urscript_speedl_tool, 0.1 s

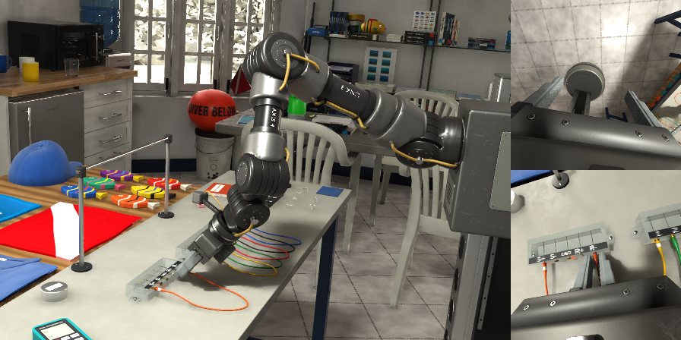R -111 541 1175, -58 79 21, 34 0 94, 14. L 511 243 863, 0 100 0, -98 0 20, 110. Camera 565, 2 26 97, 100 -7 0

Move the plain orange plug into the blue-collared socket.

speedl(in_tool([0.007, -0.002, -0.041, 0.00, 0.00, 0.00]), a=5) # right
rq_move(222) # right
speedl(in_tool([0.000, 0.000, 0.000, 0.00, 0.00, 0.00]), a=5) # left
rq_move(0) # left
